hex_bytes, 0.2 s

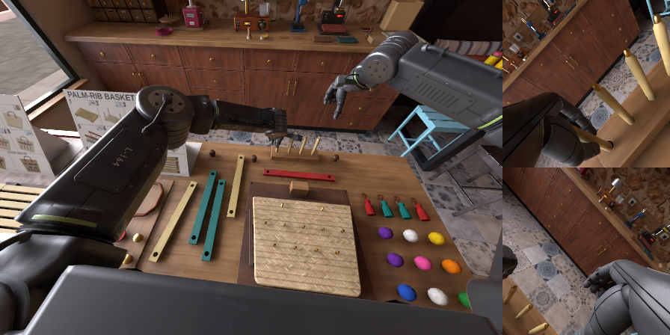R 256 316 471, 0 100 0, -6 0 100, 66, tips 13 0 104, 18 78 106, 3 79 105, -10 79 102, -24 80 90. L 109 495 489, 0 100 1, -26 1 -96, 5, tips 12 -29 104, 18 -48 106, 4 -45 105, -10 -41 102, -23 -42 92. Base. Camera 568, 0 80 60, 100 0 0

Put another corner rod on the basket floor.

8108379FF80080080070E8018728028007A380080079A80080079A7FF80C7A881A6E99136E17F58037FFFFF7FF815803800800800800800800800800800800800800800800800
